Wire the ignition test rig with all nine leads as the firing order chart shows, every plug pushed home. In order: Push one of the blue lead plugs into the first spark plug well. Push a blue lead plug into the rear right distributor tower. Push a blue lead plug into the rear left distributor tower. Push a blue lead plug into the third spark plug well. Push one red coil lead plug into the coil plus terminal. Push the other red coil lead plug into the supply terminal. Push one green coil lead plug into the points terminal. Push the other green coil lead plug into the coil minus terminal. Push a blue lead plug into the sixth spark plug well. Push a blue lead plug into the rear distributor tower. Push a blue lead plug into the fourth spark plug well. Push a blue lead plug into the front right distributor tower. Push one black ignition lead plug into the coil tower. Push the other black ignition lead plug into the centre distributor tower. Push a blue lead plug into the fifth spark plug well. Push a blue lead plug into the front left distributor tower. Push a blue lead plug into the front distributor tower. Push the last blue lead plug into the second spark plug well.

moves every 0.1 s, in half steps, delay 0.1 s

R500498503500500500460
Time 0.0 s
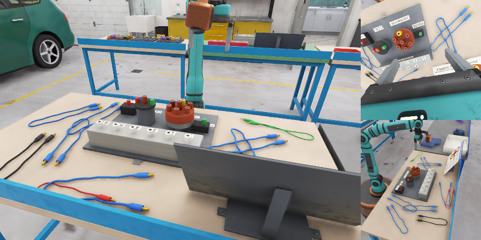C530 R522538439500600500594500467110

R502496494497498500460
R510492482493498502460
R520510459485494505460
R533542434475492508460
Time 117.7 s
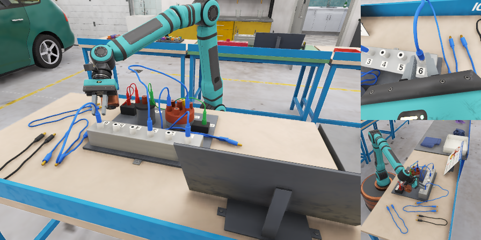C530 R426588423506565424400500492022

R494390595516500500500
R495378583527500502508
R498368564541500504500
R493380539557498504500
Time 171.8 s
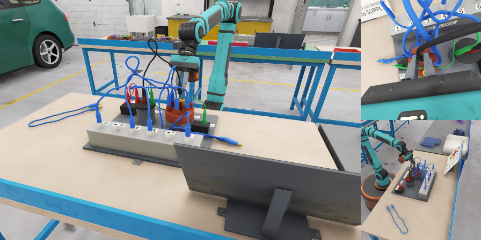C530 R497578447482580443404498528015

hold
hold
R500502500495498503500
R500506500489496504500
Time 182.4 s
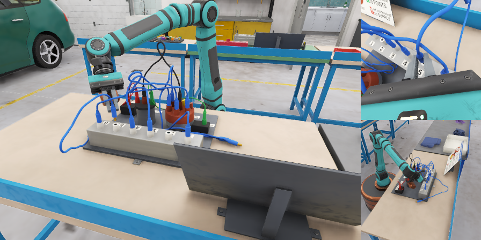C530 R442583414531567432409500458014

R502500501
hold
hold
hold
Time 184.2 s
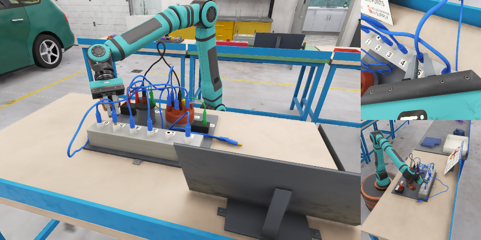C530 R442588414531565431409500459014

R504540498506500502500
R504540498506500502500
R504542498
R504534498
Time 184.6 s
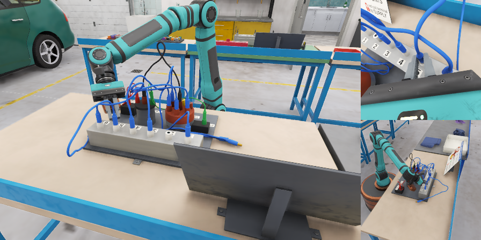C530 R442591414531565431409499459015

R504520498507500501500
R504508498506500500500
R506502500
R504498501503500500500
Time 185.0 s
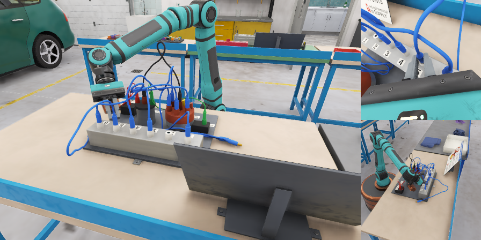C530 R442591414531565431409500459014

R504496501502500501500
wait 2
R504496501502500501510
R504496501502500501508
hold
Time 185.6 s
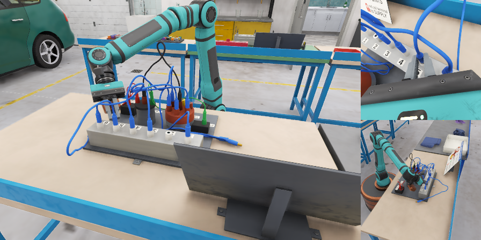C530 R442591414531566431409500459022

hold
R498488509
R492474525
R480448548
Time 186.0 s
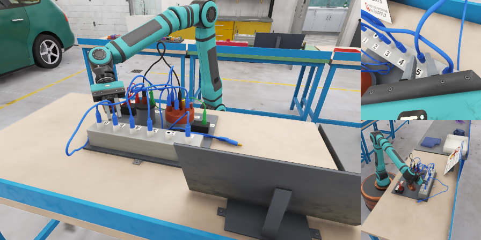C530 R442590414531566432409500459022

R469422573
R461398588506500502500
R459382594512498505500
R462376575525498511508
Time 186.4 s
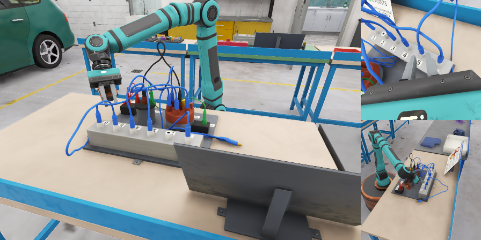C530 R437579425531567432409500459022

R462386547542500515500
R455416519559502517500
R438458502570502513500
R421502493576504507500
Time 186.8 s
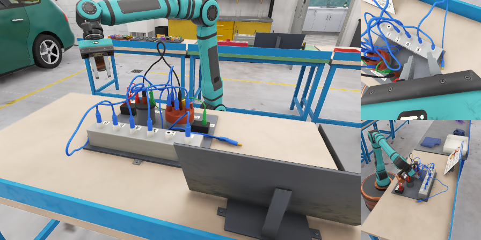C530 R428558435524585453409503460030

R413534491578508501500
R418568491577510500500
R428604491574512500500
R446636493566510504500
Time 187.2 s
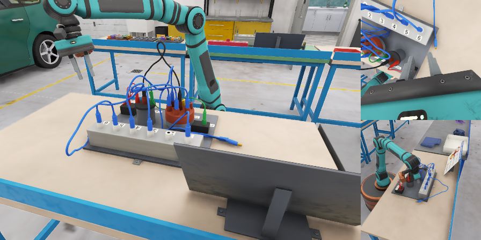C530 R413565434522597495407520469030

R466654494556506506500
R484656497544504507500
R496652499534502506500
R500630500526500507500
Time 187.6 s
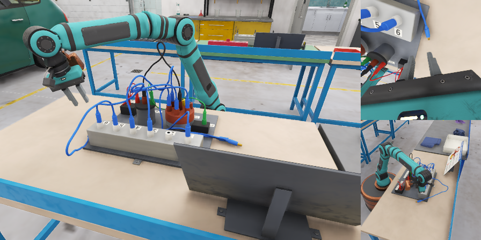C530 R407588433520595524405525480030

R503602500517500504500
R504562501510500503500
R504528501506500502500
hold
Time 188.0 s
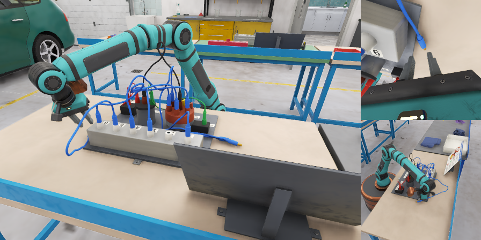C530 R407609433518592536405525484030

hold
hold
R502498501
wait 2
R502498501
hold
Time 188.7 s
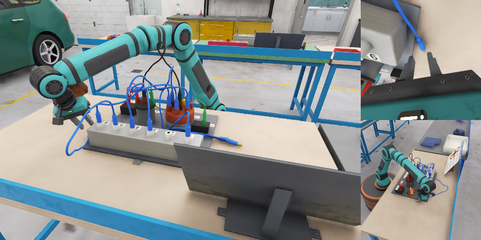C530 R407610433518591537405525484030

hold
R504516498
R508536497503500500500
R511552494
R511548494
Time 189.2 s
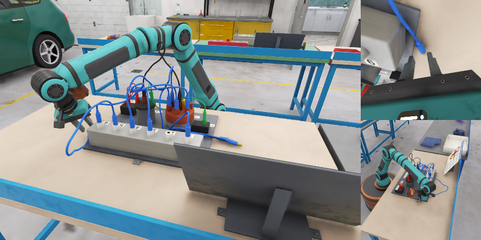C530 R408616432518591538405525484030

R510530498
hold
hold
R502496501502500501470
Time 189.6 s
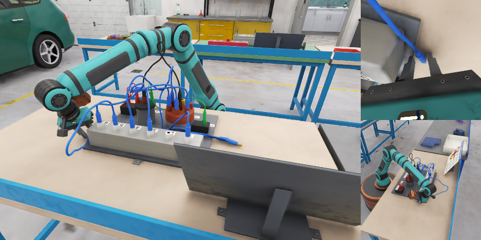C530 R408620432518591538405525484030

hold
R502498501
hold
hold
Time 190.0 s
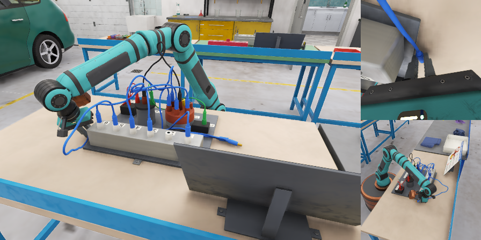C530 R408620432517590539404525485015

hold
R502478501497500500500
R500452503493498502500
R496410505489498504500
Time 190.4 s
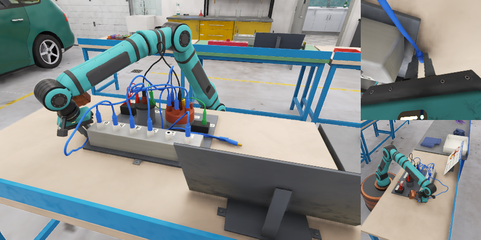C530 R408618432517591539404525484015

R498378506488498505500
R500356506486498507500
R509344505483498507500
R523340504482498508500
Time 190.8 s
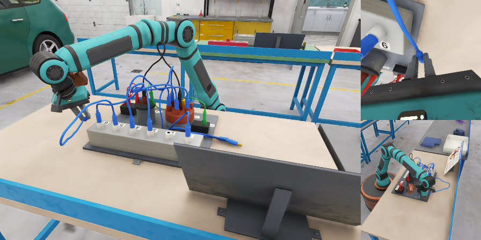C530 R408597433514594532404521481015

R534342503481500507500
R551346502481502507500
R562350501481502507500
R577356500481504507500
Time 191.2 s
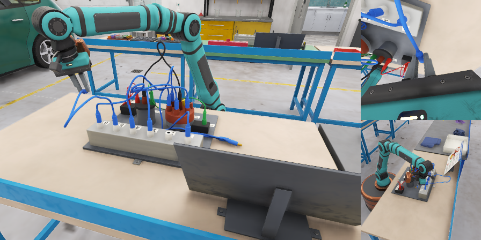C530 R414570433509597520403514479015

R588364499481504507500
R599372498481506507500
R608380500481508507500
R619388502480510504500
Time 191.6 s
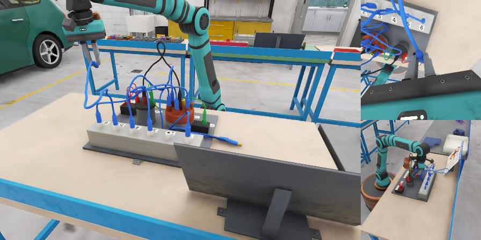C530 R432544432504600508402506481014

R628398507480512504500
R638414511482514503500
R646428515483516504500
R650446519485518503500
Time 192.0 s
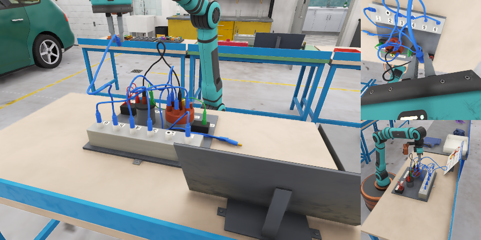C530 R455528433501600496401501490014

R655462522486520501500
R657482529484520500500
R656500537482522500500
R650520547477520499500
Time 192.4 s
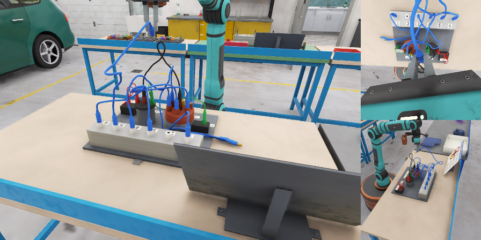C530 R482524438499599487400499502014

R642536556473520501500
R620558566466516503500
R601574573461514503500
R576590581456510505500
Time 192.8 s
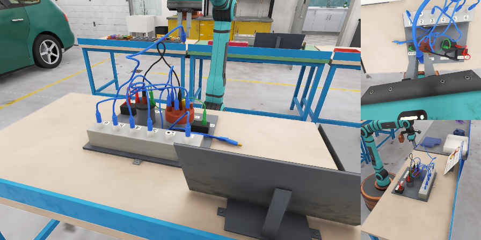C530 R503531446495596472401499513014

R559602582454508505500
R541614578452508506500
R531624571451508508500
R515634553450510509500
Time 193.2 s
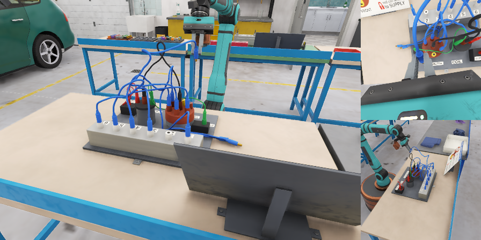C530 R514552461489582443402500519014

R503642534451510511500
R488634511455510509500
R481618494465508507500
R475586473476506506500
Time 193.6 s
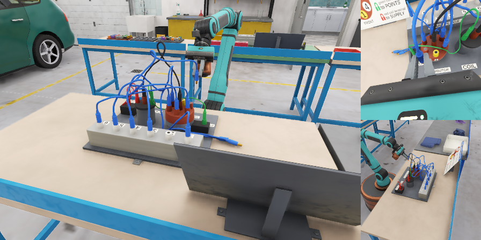C530 R514575465482562424403501525014

R475560455486504504500
R479532445
R483516446
R486504451
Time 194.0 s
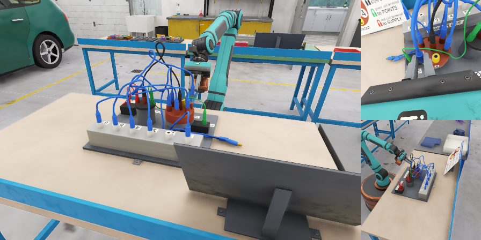C530 R510583456479557421404501526014

R487500457
R492498469
hold
R500498497
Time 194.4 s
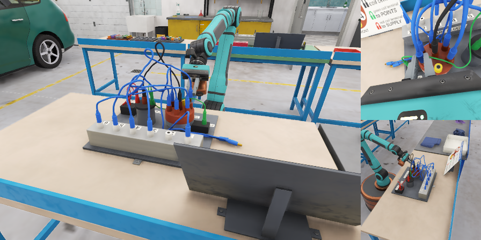C530 R508584450479557421404501526014

hold
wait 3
R500502500499502502500
R500504500497504503500
R500508500
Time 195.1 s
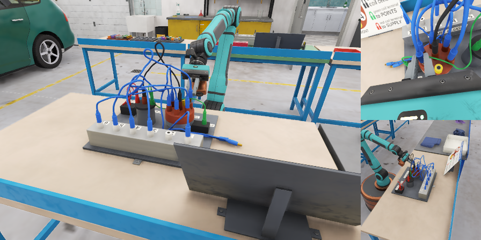C530 R508584450479557421404501526014

R500508503
R500510503
R500510503
R502508501
